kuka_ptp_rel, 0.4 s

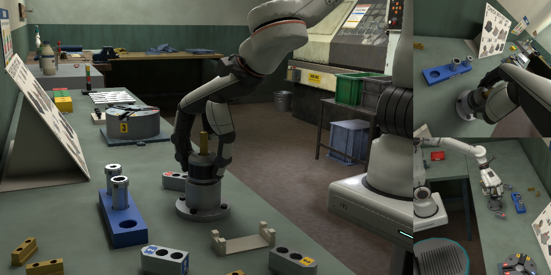R joints 1 -2 124 -62 65 81, 514 -133 96, 1 0 -100, 26 -96 0, 50, tips 23 31 176, 34 102 178, 9 102 178, -14 60 80, -31 60 72. Torso joints 441. Camera 918 501 364, -52 -81 -27, -84 54 1

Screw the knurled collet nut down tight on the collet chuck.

PTP_REL {A1 -0.16, A2 15.18, A3 -18.38, A4 -0.74, A5 33.28, A6 17.46}
GRIP(34.8)
